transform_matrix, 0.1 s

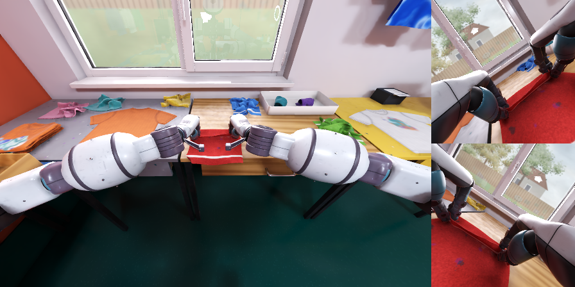R 810 -83 796, 49 9 -87, 85 14 50, 0, tips 22 48 155, 30 67 156, 6 62 155. L 800 92 798, 49 -7 -87, -86 14 -49, 0, tips 21 -47 155, 30 -62 155, 5 -61 155. Base. Head 0 42. Camera 265 0 1221, 74 0 -67, 0 -100 0
right matrix: -0.169 0.853 0.493 0.810 0.986 0.144 0.088 -0.083 0.004 0.501 -0.865 0.796; gripper: 0.000; thumb: 0.022 0.048 0.155; index: 0.030 0.067 0.156; middle: 0.006 0.062 0.155
left matrix: -0.157 -0.858 0.489 0.800 -0.988 0.142 -0.068 0.092 -0.011 -0.493 -0.870 0.798; gripper: 0.000; thumb: 0.021 -0.047 0.155; index: 0.030 -0.062 0.155; middle: 0.005 -0.061 0.155
base: 0.000 0.000 0.000
head: 0.001 0.732

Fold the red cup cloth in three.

right matrix: -0.169 0.835 0.523 0.798 0.986 0.140 0.096 -0.083 0.007 0.532 -0.847 0.792; thumb: 0.022 0.063 0.150; index: 0.029 0.056 0.152; middle: 0.006 0.058 0.153
left matrix: -0.165 -0.839 0.518 0.788 -0.986 0.145 -0.080 0.092 -0.008 -0.524 -0.851 0.794; thumb: 0.022 -0.060 0.150; index: 0.029 -0.055 0.152; middle: 0.006 -0.057 0.153
